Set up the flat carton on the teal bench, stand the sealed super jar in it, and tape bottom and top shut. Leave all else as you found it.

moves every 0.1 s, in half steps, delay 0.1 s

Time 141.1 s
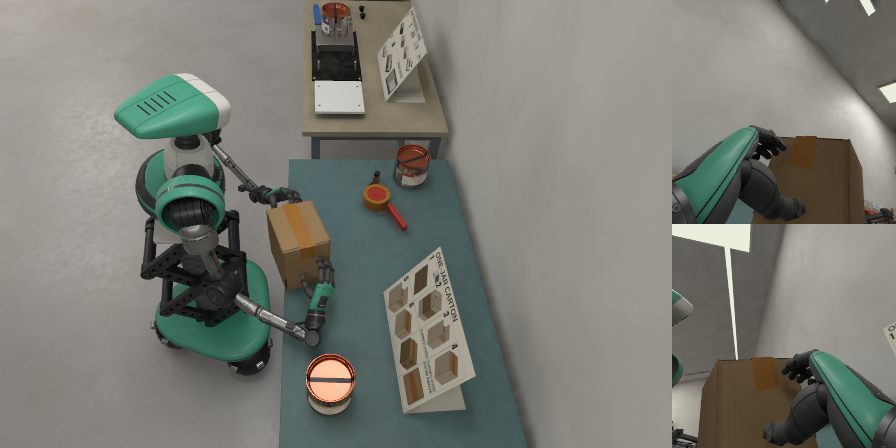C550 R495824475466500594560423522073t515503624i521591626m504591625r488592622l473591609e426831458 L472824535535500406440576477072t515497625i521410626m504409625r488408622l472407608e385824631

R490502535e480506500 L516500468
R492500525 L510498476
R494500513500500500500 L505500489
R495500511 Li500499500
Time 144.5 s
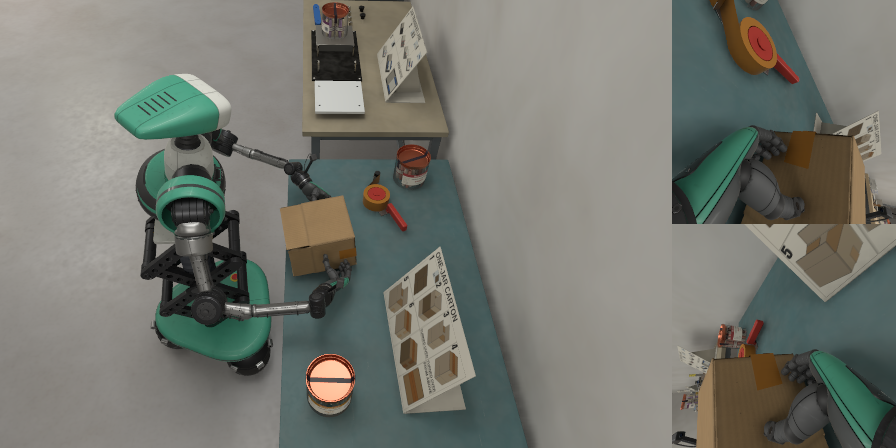C550 R516837491483500599572568512068t514505624i521590626m504588625r488592622l472591608e421819435 L507837547518500402428432487067t515493625i521413625m505410625r488408622l472407608e403825628

R497482512492500538500 L498482488494502539500t500499500i500499500
R497478512494500539500 L498478488494502539500t500501500i500499500
R497478512493500541500 L499480487493502541500t500503500i500499500m500499500
R497482512493500541500 L499484487493502541500
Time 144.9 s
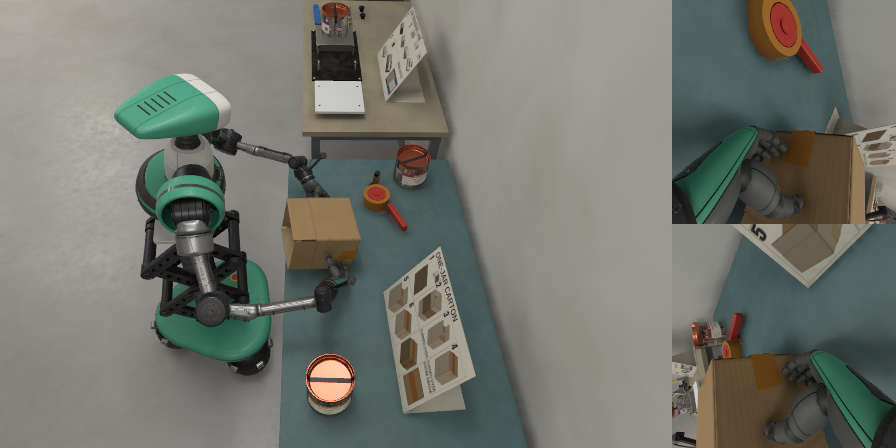C550 R516834491483500599553584509068t514505624i521590626m504588625r488592622l472591608e427814430 L507834547518500402447416490066t515492624i521412625m504411625r488408622l472407608e409823628

R497484512494498539500 L497486486492502538500t500503500
R497486512494498539500 L497488486492502538500i500498500
R497488512494500539500 L497488486492502540500
R497492512494500539500 L497492486492502540500t500503500
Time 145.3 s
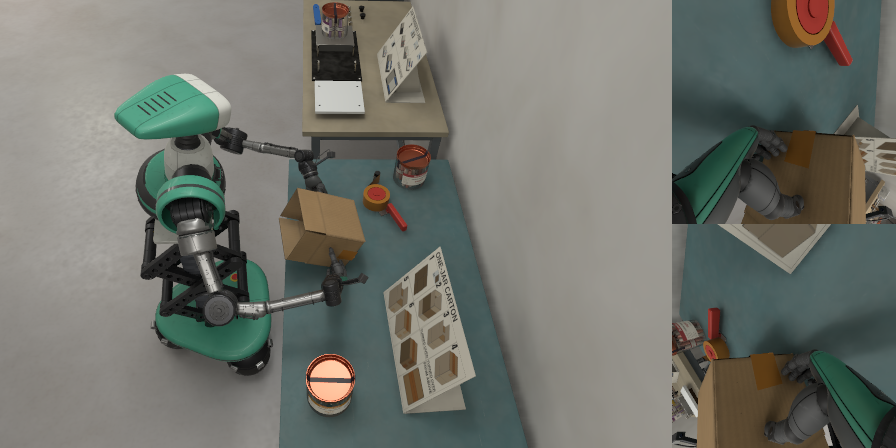C550 R516831491483500598526596504069t514505624i521590626m504588625r488592622l472591608e434809429 L507831547518500402473404495067t515493624i522412626m504410625r488408622l472407608e415821627

R497494512494500539500 L497494486492502540500
R500498511494500539500 L497498486492504540500i499498500
R500500511494500539500 L499502487492504538500t500503500
R497504512494500539500 L498504488492502538500
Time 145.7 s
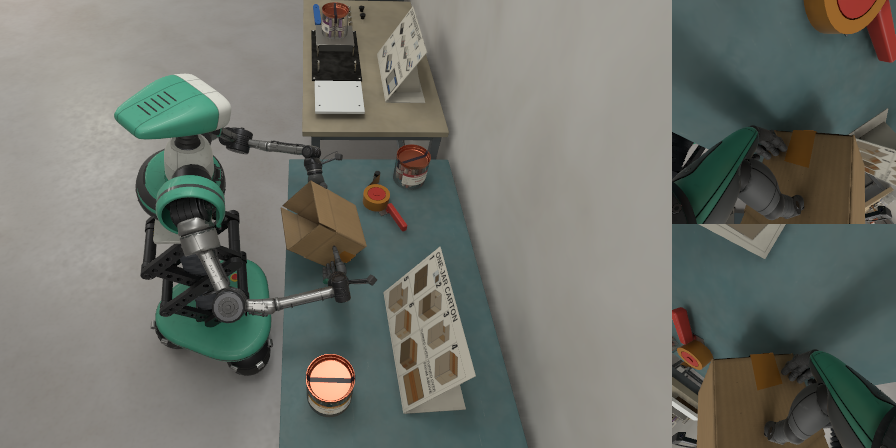C550 R516831491483500598498600499069t514505624i521590626m504588625r488592622l472591608e441807431 L507831547518500402502400500068t515493624i522411625m504409625r488408622l472407608e421820625

R497506512494500539500 L498506488492502540500
R497508512494500539500 L497508488492502540500
R500510511494500539500 L498510488492502540500
R500514511494500539500 L499514487492502540500
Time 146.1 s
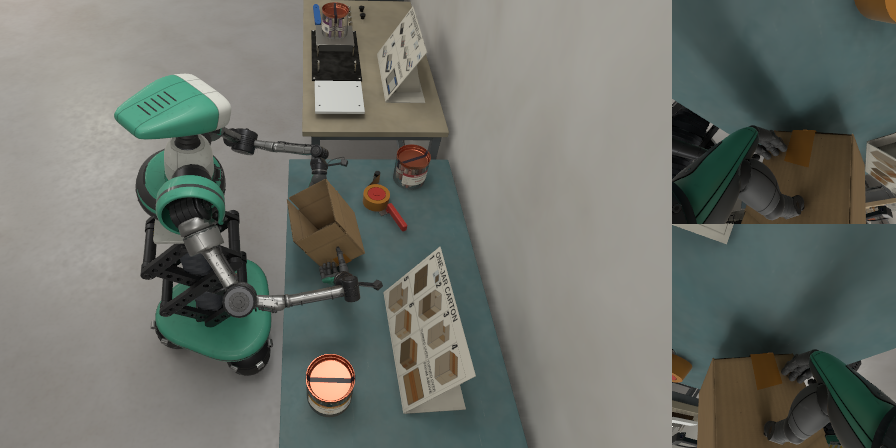C550 R516833491483500598469595494069t514505624i521590626m504588625r488592622l472591608e448806435 L507833547518501402530405505068t516493624i521411625m504410625r488408622l472407608e426818622

R499516513495500537500e533492525 L498516488492502538500
R499520513495500537500e535484519 L498520488492502538500t499503500
R500520511495502537500e535482519 L498520488491502535500
R500520511496502524500e525490517 L499520487493502525500
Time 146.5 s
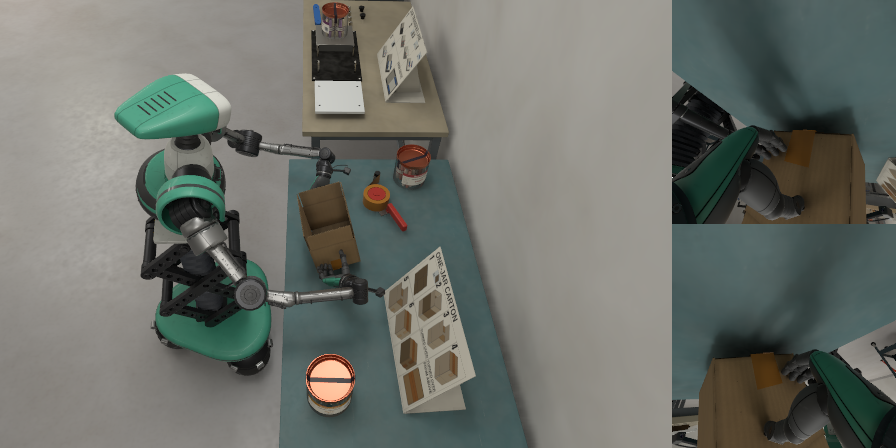C550 R516838491482500598441580490070t515505625i521590626m504590624r488592622l472591608e455803440 L507838547517501402558419510069t516494625i521411625m504410625r488408622l472407608e431818618

R500518511498500510500m500501501 L499518487497500512500
R500522511500500504500 L498520488498500506500
R499522513500502504500 L498522488
R500514511 L498512488497502503500
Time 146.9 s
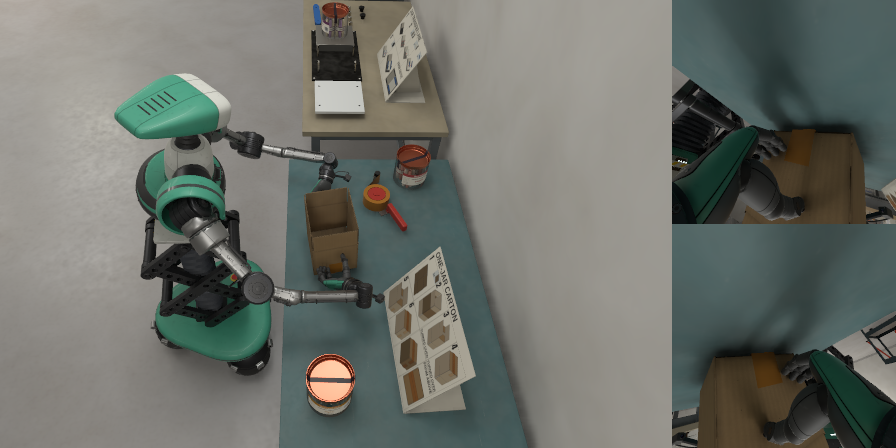C550 R516842491482500598437577489071t515504624i521590626m503589624r488592622l472591608e458803443 L507842547518501402563423510070t516495625i521411625m504410625r488408622l472407608e432818616

L498504488
Ri500501500
hold
R501500507 L499496493
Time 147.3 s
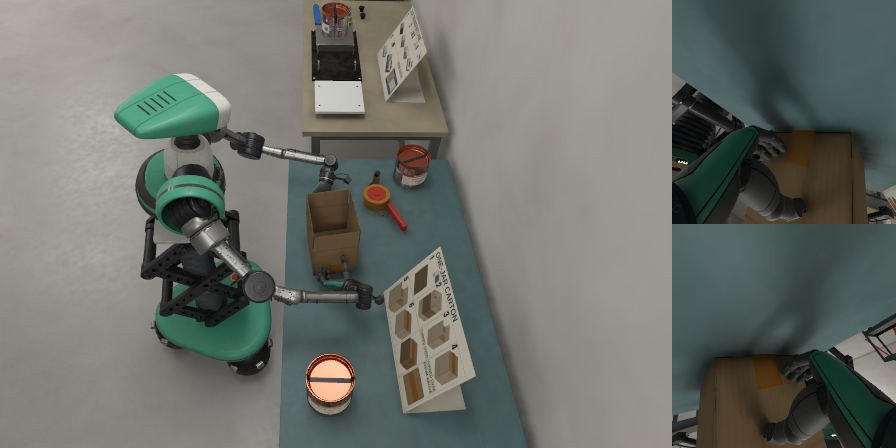C550 R516843492482501598436576488070t515503624i521589626m503588624r488592622l472591608e458803443 L507844547517501401564424511071t516497624i521412626m504410625r488408622l472407608e432818615

R508492492503502493500 L500492515501500494500
R515482474504502486500 L500486541501502487500
R514462462504502480500t500499500i500501500 L498476549504502476500t500501500i500499500
R509444465504502476500 L497462538505500463500t500501500
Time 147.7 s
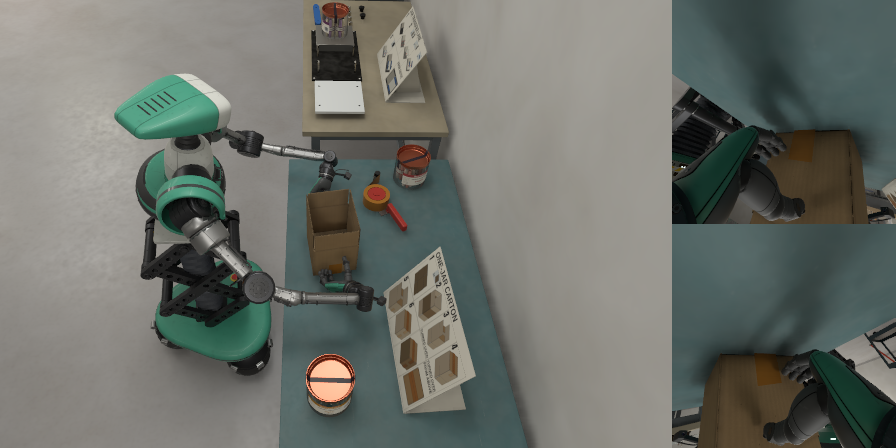C550 R518839487483500599443582490072t515503624i521590626m504590625r488592622l472591608e457801440 L507841553516500401556418509072t515496624i521410626m504410625r488408622l472407608e430817620

R503434467505500474500 L496454524507500453500
R504434469508498471500i500501500m500501500l500502499 L494450519509500449500
R506444481514490467500 L497448518509500447500e465494542
R508454492523484462500t501498500i500502500m500502500r500501500l500503499 L497450518509500447500
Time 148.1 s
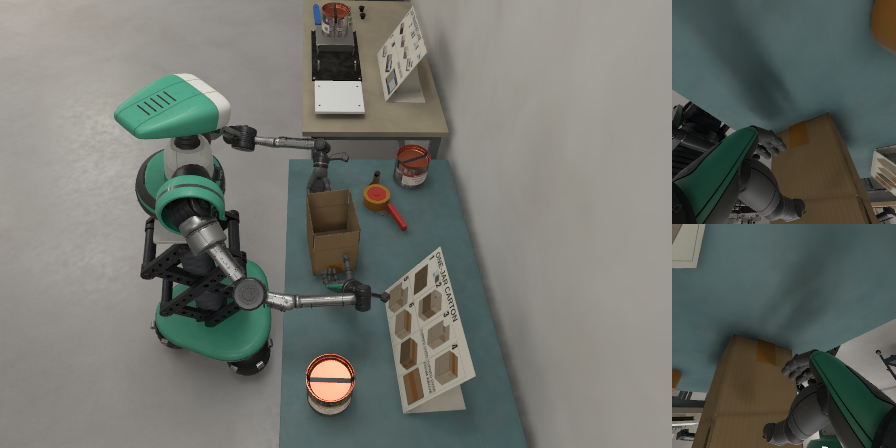C550 R519826481480498598463593494073t514503624i521591626m504591625r488592622l473591609e453798433 L506830558516501401523403503072t515497624i521410626m504410625r488408622l472407608e422817628

R509458499526480459500 L497450518507500449500
R506460501526478459500t500498500i500502500m500502500r500502500l499504498 L497450518507500449500
R503460497526478459500 L497452523509500449500
R502462496526480459500t500498500i500502500m500502500r500502500l500502499 L500452530510502450500i500499500r500502500l500501500
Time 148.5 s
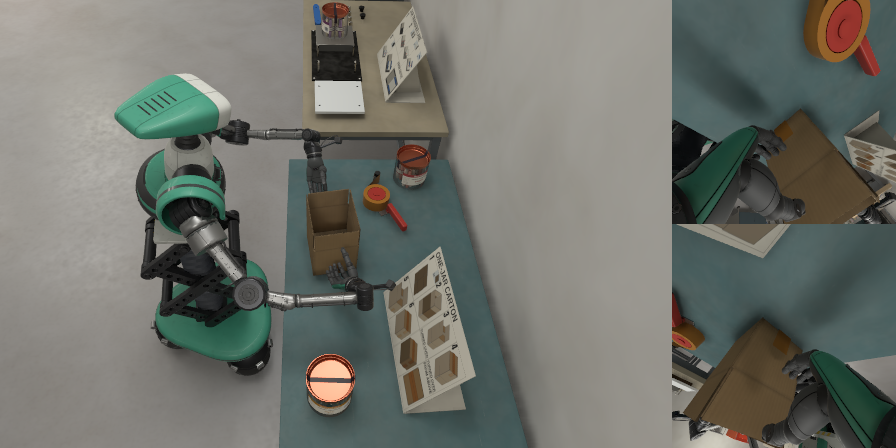C550 R520817481463488592492599510078t515501624i521593626m504593625r488593622l473592608e454797434 L506820562517501401484401497073t515497624i521410626m504410625r488408622l472407608e415816635

R502462496525480456500e504486495 L506456548517506460500t500495500i500502500m500501500
R502464494525480456500t500498500m500502500r500502500l499505498e505482493 L508460567524510473500t500498500i500501500m500502500l500501500
R501464492525482456500t500499500 L514462584532512481500t500496500i500502500r500502500l500501501
R499468493523482457500t500499500i500501500m500502500r500502500 L517466597537514485500t500489500i500506500m500504500r500503500l500503501
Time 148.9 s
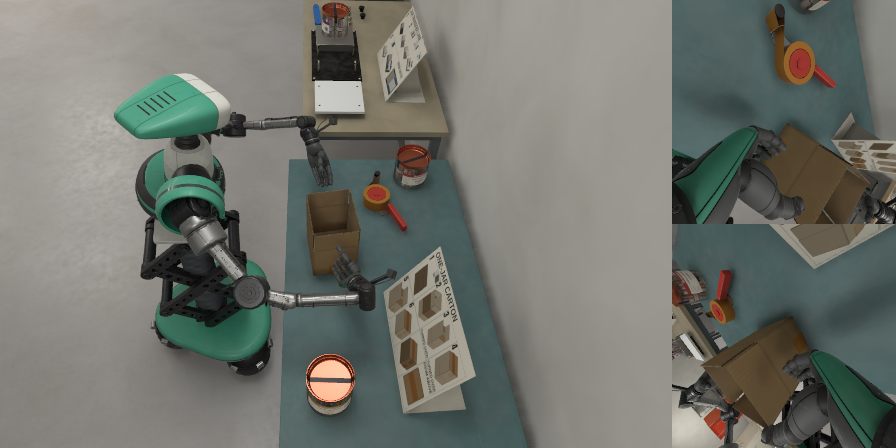C550 R520809479446486583521593529081t515498624i521594626m504595625r488595622l473594607e455795433 L507812576511515402461410482068t515494624i521411626m504411625r488410622l472408608e414810641

R499468493523482456500 L520466602538514488500t500499500i500499500m500501500
R499468493523482456500t500498500i500502500r500502500l500503499 L520466602538514488500t500493500i500503500m500503500r500503500l500503501
R498470490523482456500t500499500 L520468602540514489500t500503500l500502500
R498472488521484455500t500498500i500502500m500502500l500503499 L517468603540512489500t500500499i500502500m500503500r500502500l500503500
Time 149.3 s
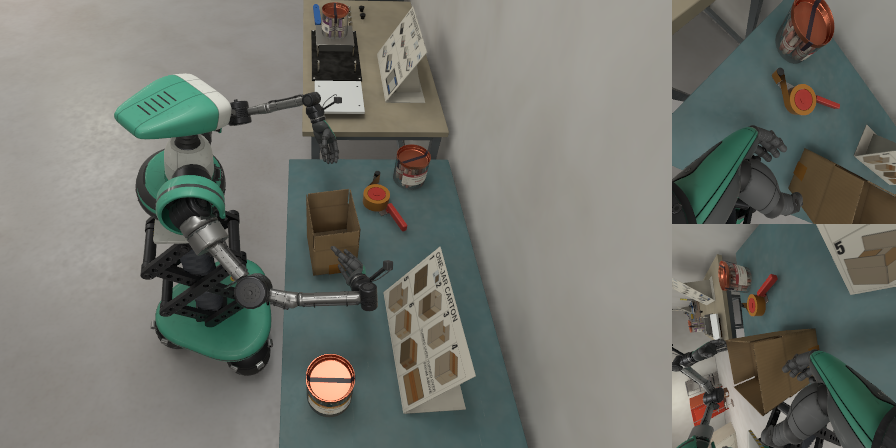C550 R519803477432494573544576548085t515497624i521597626m504596625r488597622l472597606e457795434 L511806598503541409450422463059t515488625i521414626m504414625r488414622l473412609e419799647

R498474488521484455500t500499500r500501500e502488494 L518468601538512488500t500501500m500501500r500502500
R498474490521484455500t500498500i500502500r500502500e503486493 L518468601538514488500t500493500i500502500m500501500r500504500l500502500
R498474488522486453500t500499500l500501499e503492499 L518468601540514487500t500499500i500501500m500502500r500502500l500502500
R498476488522486453500t500499500m501502500l500502499e503498503 L518468599540514487500t500498500i500504500m500505500r500504500l500503500
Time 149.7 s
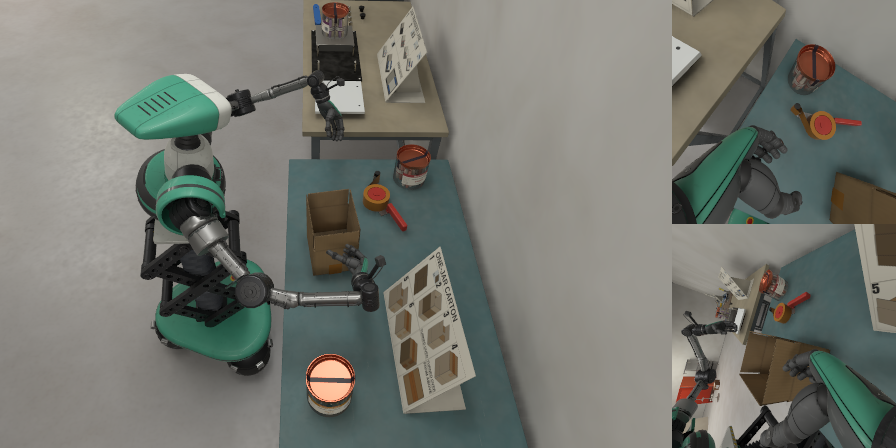C550 R518798474424508565560548564089t515495624i521599626m503598626r488599622l473597606e457793434 L515800621500565424439439449055t515486624i521416626m504416625r488417622l473415609e422789650

R498478488520486454500r500501500 L518468599539514486500i500504500m500504500
R498480488520486454500t500499500i500501500m500502500r500502500l499504498 L518470601538512488500t500498500i500504500m500504500r500504500l500503500
R498480488520488452500t500499500 L518468601540512487500i500501500m500501500
R499482491520488452500t500498500i500502500m500502500 L517470598540514487500t500490499i500504500m500502500r500503500l500503500
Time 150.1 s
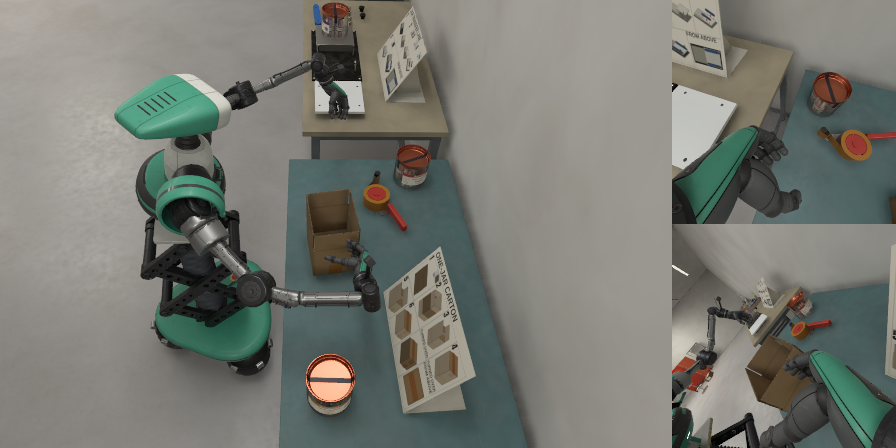C550 R518794471424526560564515575091t515494624i521600626m504600626r488601622l472598605e458793435 L519794644499584445429461441050t515485624i521420626m504421625r488421622l473419609e425781652

R500482489520488452500m500501500r500501500 L517470598539514486500t500498500m500503500
R500482489520490452500t500498500i500501500m500502500r500502500l500503498e502488494 L517472598539512486500t500493499i500505499r500503500l500503500
R502482490519490451500e499486491 L517472598540512487500t500501500i500502500
R502482490519490451500i500501500m500502500l500504498 L517470598540514487500t500498500i500502500r500503500l500503500
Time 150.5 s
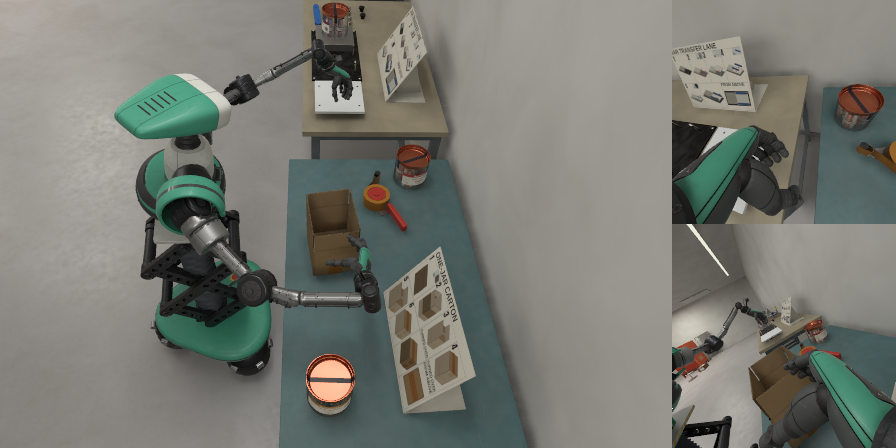C550 R519791469432544559557481580096t515491624i521602626m504602626r488603622l473598605e459791434 L522788666503596471420485442040t515479624i521424625m504424625r488424622l473422609e426775652

R502484490519492451500r500501500l499504498 L517472598540514487500t501491499i500506500m500503500
R504484491519492451500t500499500i500502500r500502500l499504498 L518472599539512484500t500499501i500504500m500505500r500503500l500503500
R504484491519492451500m500501500 L517474598539512484500t500496500i500503500m500502500
R506484492519492451500t500498499i500502499m500502499l500501499 L515476593538512488500t499504501m500501500
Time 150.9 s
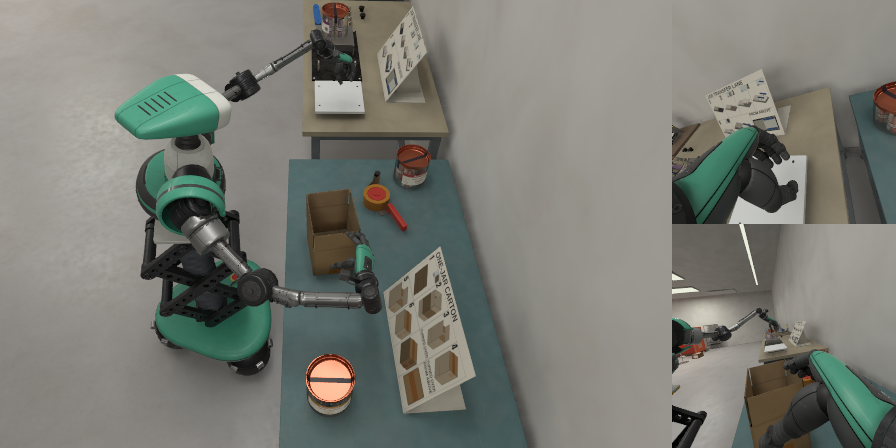C550 R520788467447558562539452578096t515491624i521603625m504603626r488604622l472603603e460791435 L526782689511599498414508450033t515476624i521429625m504427625r488427622l473425609e427771652

R507484490519494451500m500501500 L510484559525508491500m500501500
R507484490519494451500i500502500m500501500r500501500l500501499 L507494520
R508484492517496451500m500501500 Lt500501500i500499500
R508482492517496451500t501500500i500500501m500499500r500499500
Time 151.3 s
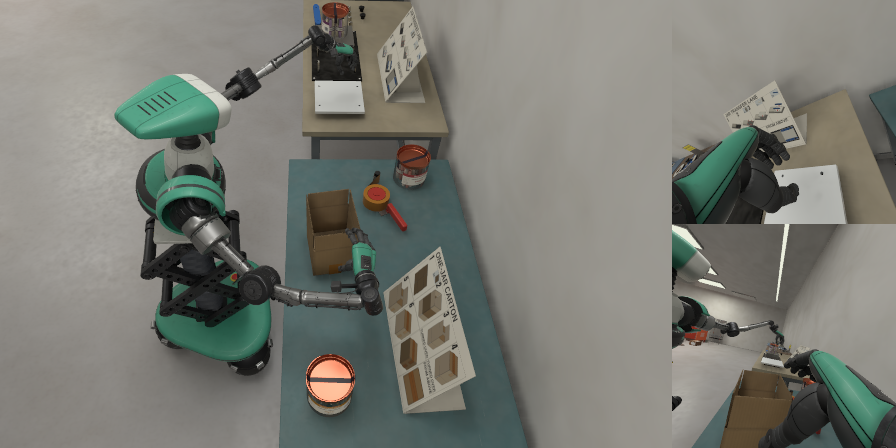C550 R523785466468565569514432571096t515489623i521605624m504605625r488606622l473600604e461791437 L527780697515599508413517454035t515478625i521429625m504428625r488428622l473426609e428770652

R508482492518496449500t501499500i500501500m500502500r500501500l499504498e501492498
R508484492516496452500e498486490
R504488495510498472500t500499500l499504498
R501496498504500491500
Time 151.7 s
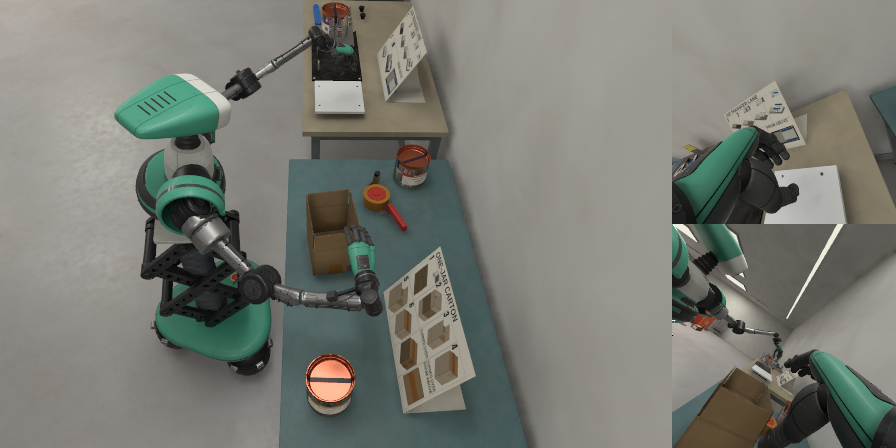C550 R525782464486564575490424564096t515488623i521606624m504606625r487607622l472604603e461789436 L527780697515599508413517454035t515478624i521428625m504428625r488428622l473426609e428770652

hold
hold
hold
B502502493
B506505480
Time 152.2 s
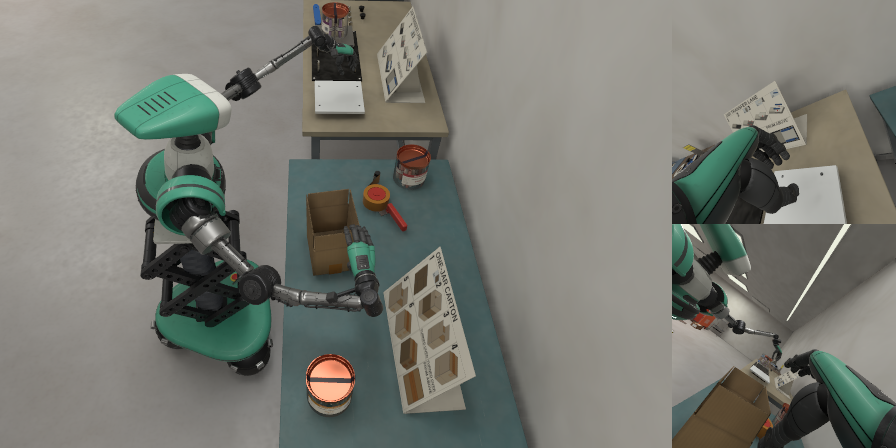C550 R525782464487564575490423563096t515488623i521606624m504607625r487607622l472605602e461789435 L528780696515599508413517454035t515478624i521428625m504428625r488428622l473426609e429770652

B510509465
B513512453
B516514442
B519515434
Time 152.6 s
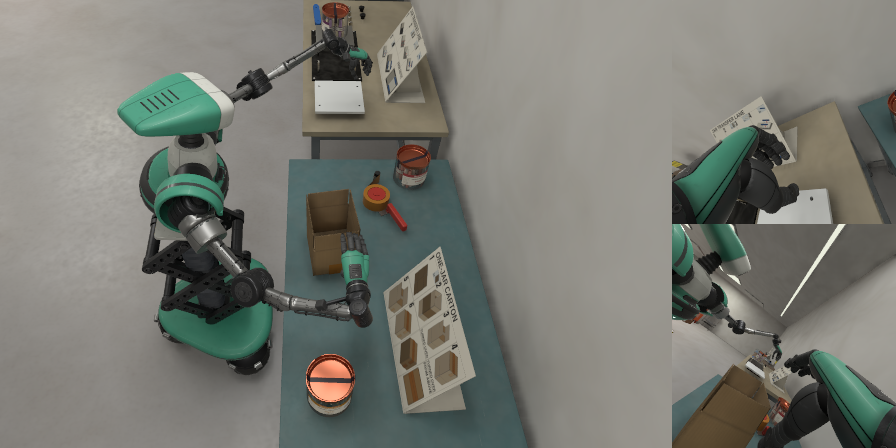C550 R520782454496564576497423564096t515488623i521606624m504607625r487607622l472605602e452789432 L550780684516599506408517465035t515478624i521428625m504428625r488428622l473426609e449770651

B521517428
B521517426
R502500501 B521517427
B519516432
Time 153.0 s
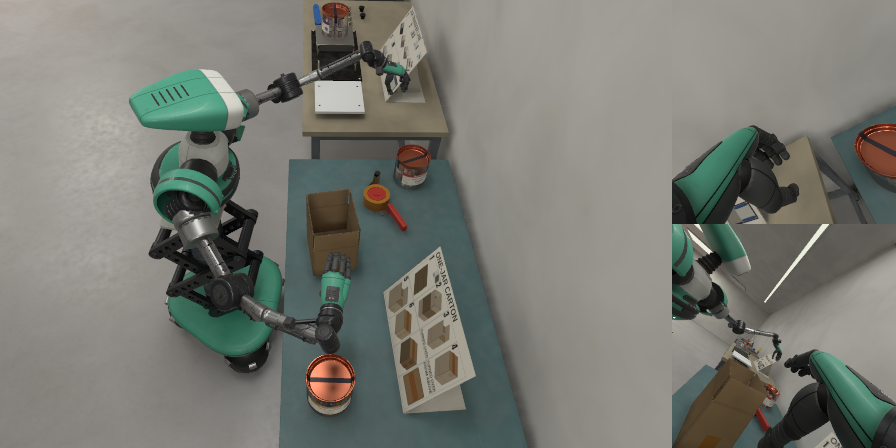C550 R508782436512564576511423563096t515488623i521606624m504607625r487607622l472605602e436789429 L586780654517599503403517485035t515478624i521428625m504428625r488428622l473426609e481770643

B517515438
B514512448
B511510461
B507506475
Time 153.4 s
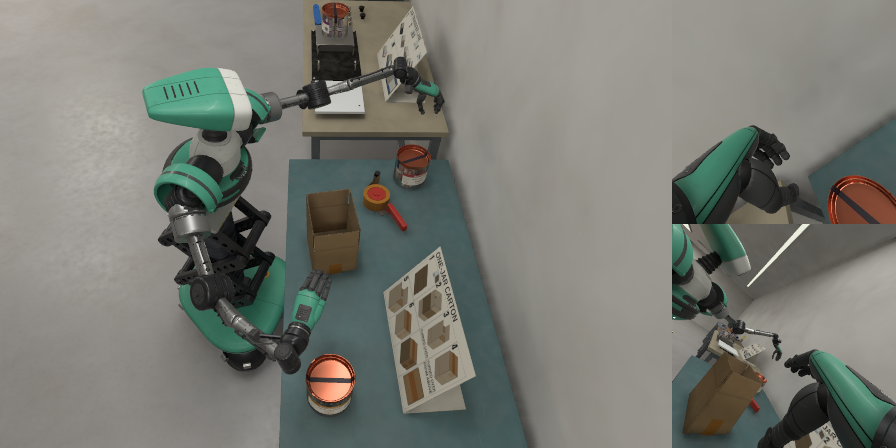C550 R496782423525564572522423561096t515488623i521606624m504607625r487607622l472605602e425789429 L610780625517599500401517502035t515478624i521428625m504428625r488428622l473426609e502770634

hold
hold
hold
hold
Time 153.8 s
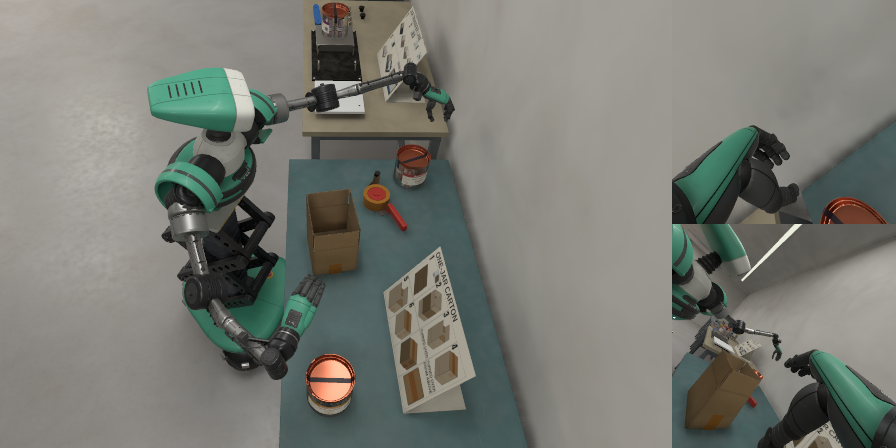C550 R493782421527564572523423560096t515488623i521606624m504607625r487607622l472605602e424789429 L613780620517599500402517505035t515478624i521428625m504428625r488428622l473426609e505770632

hold
hold
hold
hold
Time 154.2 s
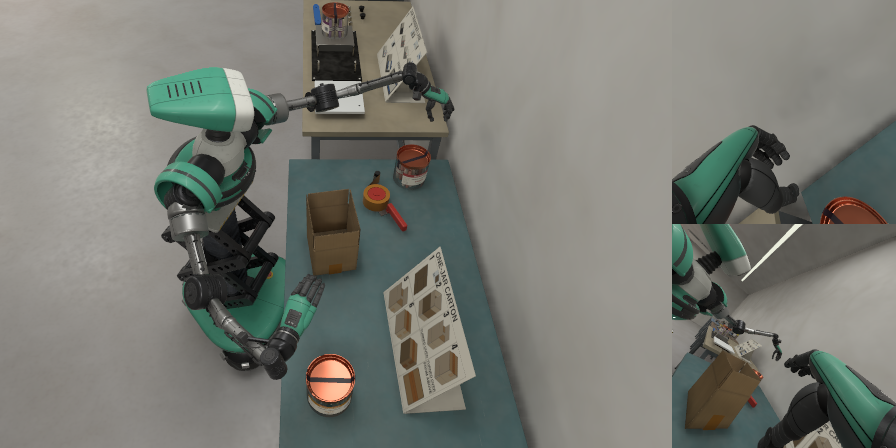C550 R493782421527564572523423560096t515488623i521606624m504607625r487607622l472605602e424789429 L613780620517599500402517505035t515478624i521428625m504428625r488428622l473426609e505770632

L500544500
L502592501
L502616501
L502612501498500499500
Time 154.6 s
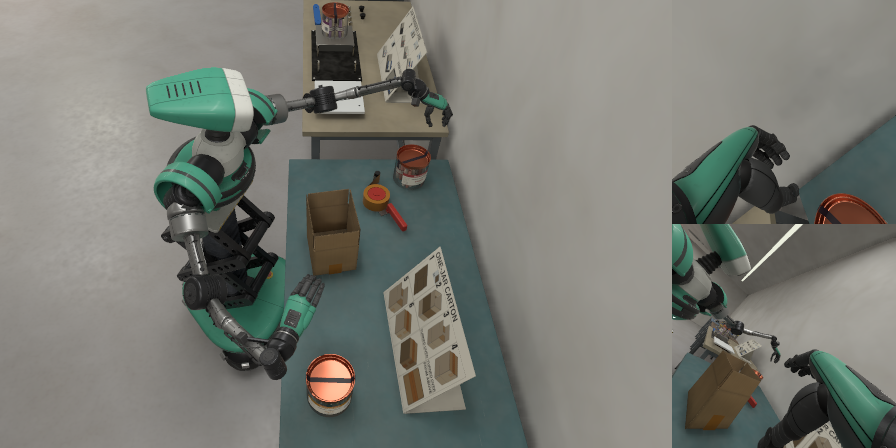C550 R493782421527564572523423560096t515488623i521606624m504607625r487607622l472605602e424789429 L613793620517599500402517505035t515478624i521428625m504428625r488428622l473426609e502777635

L501612498
L501602498
L500564500
L500522500
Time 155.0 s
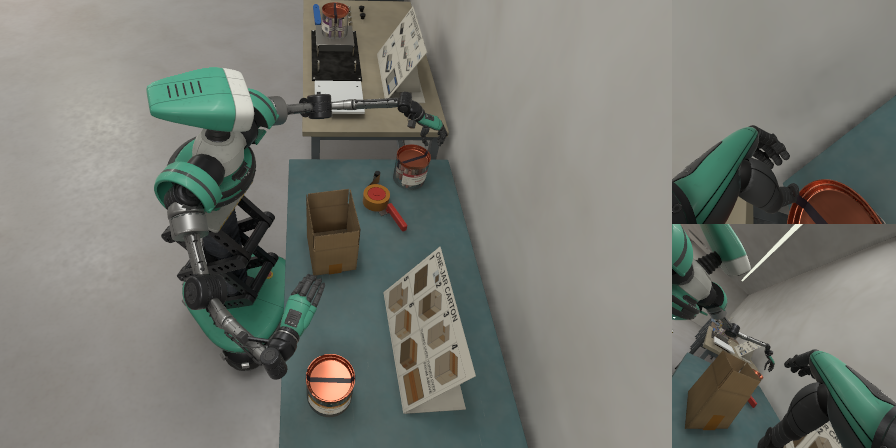C550 R493782421527564572523423560096t515488623i521606624m504607625r487607622l472605602e424789429 L614815620517599499402517505035t515478624i521428625m504428625r488428622l473426609e499785636

hold
hold
hold
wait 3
L496522494
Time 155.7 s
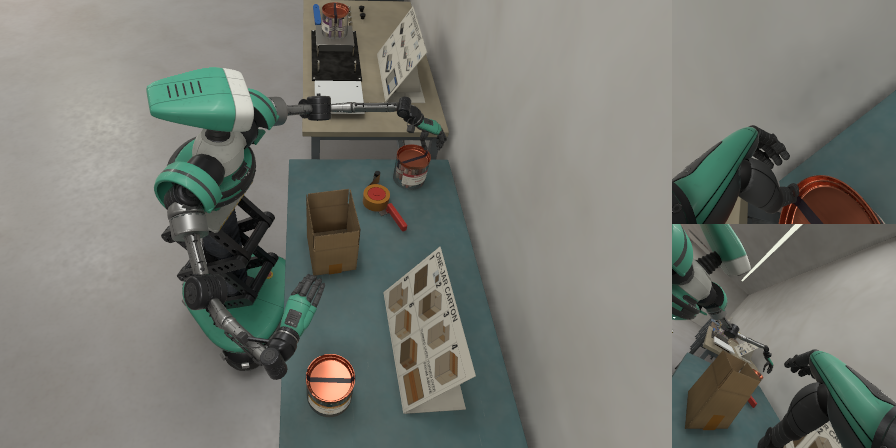C550 R493782421527564572523423560096t515488623i521606624m504607625r487607622l472605602e424789429 L614816620517598499402517505035t515478624i521428625m504428625r488428622l473426609e499785636

L491542490
L494546493
L498536499
L499532502
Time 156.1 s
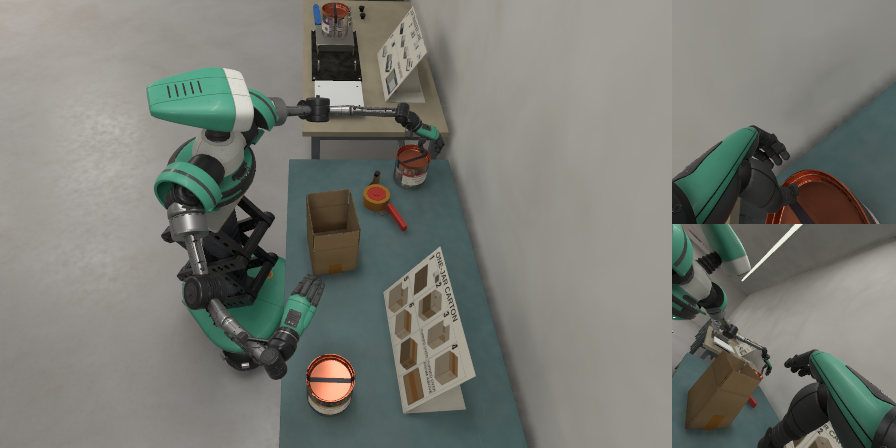C550 R493782421527564572523423560096t515488623i521606624m504607625r487607622l472605602e424789429 L613824619517598499402517504035t515478624i521428625m504428625r488428622l473426609e498788636

L498528499
L498518499
hold
hold
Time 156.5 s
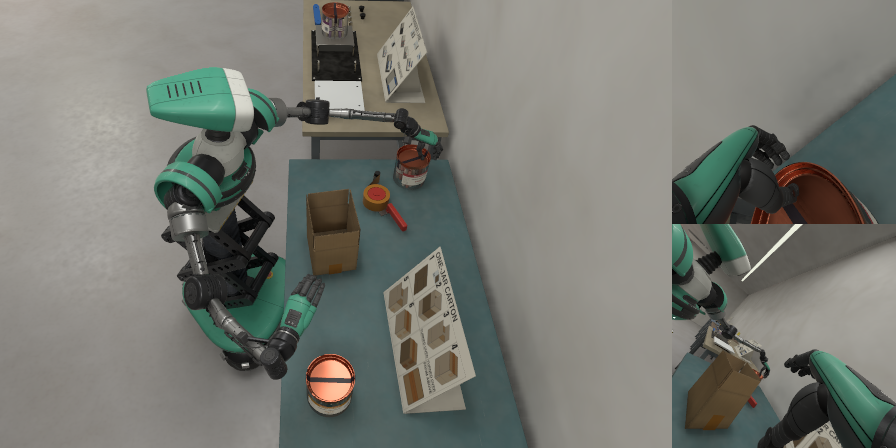C550 R493782421527564572523423560096t515488623i521606624m504607625r487607622l472605602e424789429 L613829618517598499402517505035t515478624i521428625m504428625r488428622l473426609e497789636

hold
Lt500495500i500505500m500505500r500505500l499505500
hold
Lt500495500i500505500m500505500r500505500l500505500
Lt500495500i500505500m500505500r500505500l500505500
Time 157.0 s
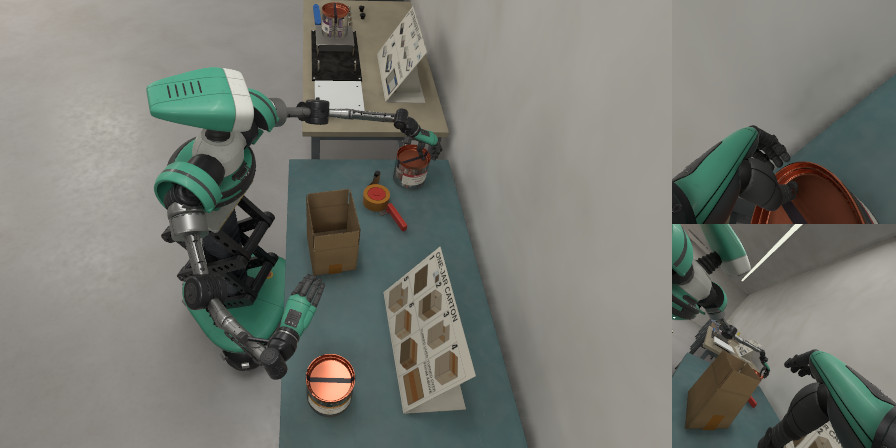C550 R493782421527564572523423560096t515488623i521606624m504607625r487607622l472605602e424789429 L613829619517598499402517505026t515473624i521433625m504433625r488432622l472430609e497789636

Lt500496500i500505500m500505500r500505500l500505500
Lt500496500i500505500m500505500r500505500l500505500
Lt500496500i500505500m500505500r500505500l500505500
Lt500495500i500505500m500505500r500505500l500505500
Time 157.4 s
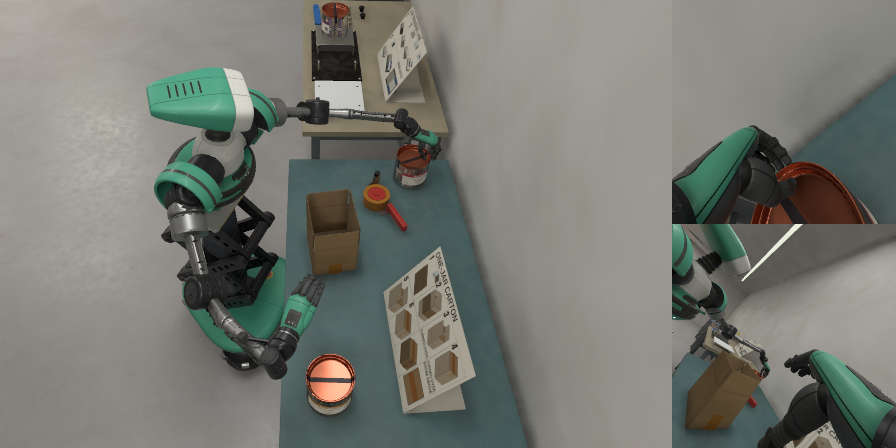C550 R493782421527564572523423560096t515488623i521606624m504607625r487607622l472605602e424789429 L613829619517598499402517505014t515468625i521440626m504439626r488439622l472437609e497789636

Lt500495500i500506500m500500499r500505500l500505500
Lt500495500i500506500m500499500r500505500l500505500
Lt500495500i500506500m500498500r500505500l500505500
Lt500495500i500501499r500505500l500505500
